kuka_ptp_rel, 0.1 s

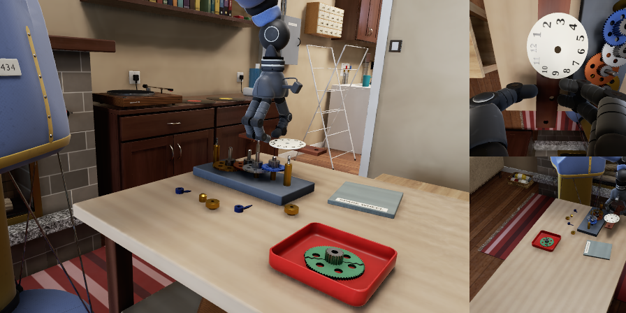R joints 117 7 -115 90 -68 25 -63, 785 106 84, 1 1 -100, -56 -83 -1, 34, tips 0 -28 159, 15 28 160, -15 28 160. Torso joints 512. Camera 846 -822 278, -15 95 -26, 98 17 4

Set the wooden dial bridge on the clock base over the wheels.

PTP_REL {A1 0.97, A2 1.74, A3 0.35, A4 2.16, A5 -0.48, A6 0.29, A7 -0.32}
GRIP(19.0)
